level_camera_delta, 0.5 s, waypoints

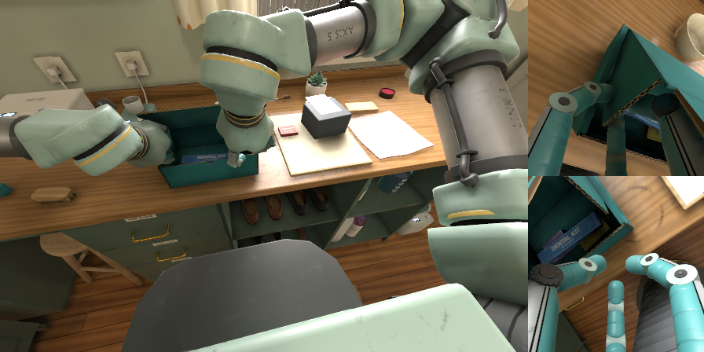R -38 293 323, -7 89 44, 52 41 -75, 24, tips 0 -20 147, 17 10 146, -18 10 147. L -250 332 374, -14 68 72, 36 -64 68, 0, tips 0 5 146, 8 -5 146, -5 -3 145. Base. Camera 445, 0 77 64, 100 0 0

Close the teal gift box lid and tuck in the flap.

R463451457457529505500t500500500i500500500m500500501 L500503500498500500531t500476483i470518475m528516474 B500500500
